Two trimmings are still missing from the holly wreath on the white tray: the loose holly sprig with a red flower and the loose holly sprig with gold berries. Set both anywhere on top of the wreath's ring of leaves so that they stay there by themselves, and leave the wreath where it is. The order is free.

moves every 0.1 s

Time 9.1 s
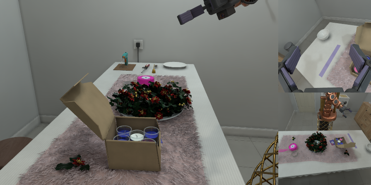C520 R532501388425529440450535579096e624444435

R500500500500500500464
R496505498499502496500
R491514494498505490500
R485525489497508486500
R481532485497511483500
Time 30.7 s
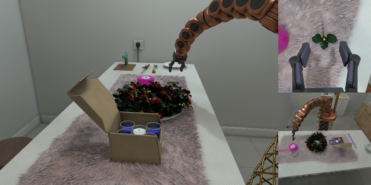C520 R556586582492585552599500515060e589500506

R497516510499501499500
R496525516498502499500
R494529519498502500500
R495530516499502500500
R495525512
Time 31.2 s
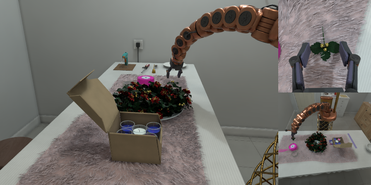C520 R554600589495587549599499512060e582513512

R498521506
R499514504
R499510502
hold
R500500501
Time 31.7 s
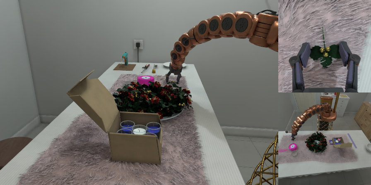C520 R554606591494587550599499512060e581521513

hold
hold
R500500500500500500460
R500500500500500500460
R500500500500500500460
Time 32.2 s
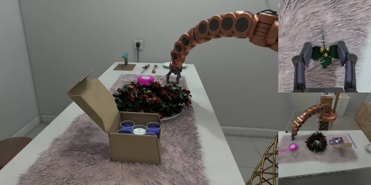C520 R554605591494586550599500512049e581520513

R500500500500500500460
R500500500500500500467
hold
hold
hold
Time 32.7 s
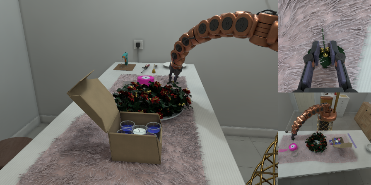C520 R554605591494586550599500512021e581520513

hold
hold
R500498500
R499490497
R498481493
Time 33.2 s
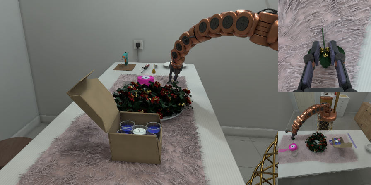C520 R554603590494586550599500512021e581519513

R495474488
R493471483
R489468477499500498500
R485468470498499496500
R480466465498499495500
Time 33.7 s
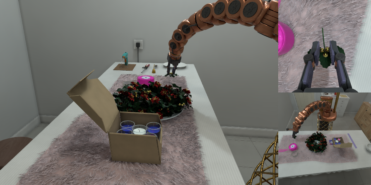C520 R548587579495587550599497514021e580505505

R478466462498499494500
R475469460498498494500
R474471457498498494500
R472476455498498494500
R471480455498499494500
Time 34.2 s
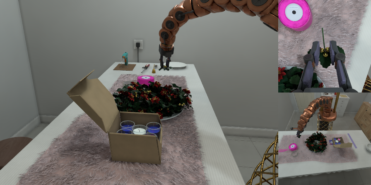C520 R535572558502588548598489517021e572491490

R469485454498499494500
R468490452498498494500
R467496453498498494500
R468501454498498495500
R470507458498499495500e472509473
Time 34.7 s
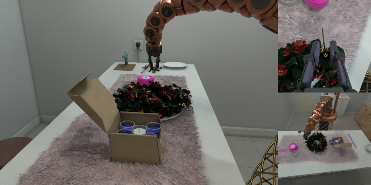C520 R518569534508589546596481521021e558489474

R475513463499499496500
R480520472499499497500
R485522480
R491521489
R496519494
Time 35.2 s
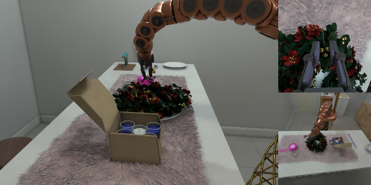C520 R510578523511589545595477522021e548497465

R499515497
R500510499
R500505500
hold
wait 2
R500500500500500500540
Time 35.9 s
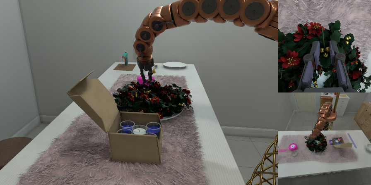C520 R509582522511589545595478522021e548500465

R500500500500500500540
R500500500500500500540
R500500500500500500540
hold
hold
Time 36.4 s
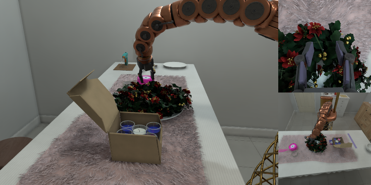C520 R509582522511589545595478522046e548500465

hold
hold
hold
hold
R500495499
R501486497
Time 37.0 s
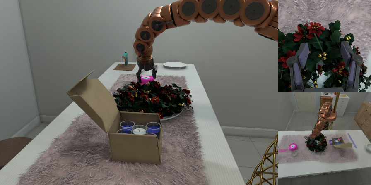C520 R509582522511589545595478522066e548499465

R503476494
R506471491
R511468487
R518464483
R522465482
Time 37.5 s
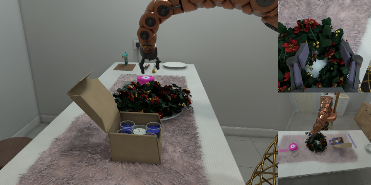C520 R514567517510589545595478522066e554484461

R521468483
R518473485
R515478487
R510485492
R504493496
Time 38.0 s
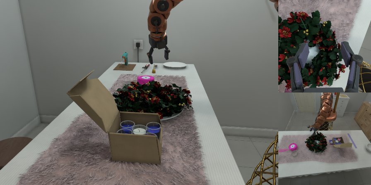C520 R523554509510589545595478522066e564470457

hold
hold
hold
hold
hold
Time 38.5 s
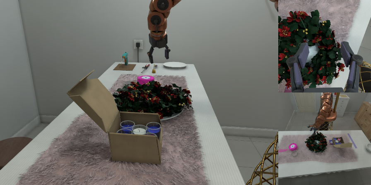C520 R523553509510589545595478522066e564470457

hold
hold
hold
hold
hold
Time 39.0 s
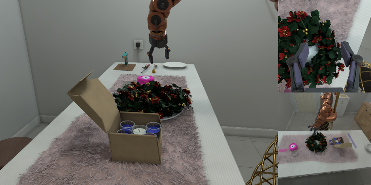C520 R523553509510589545595478522066e564470457

done
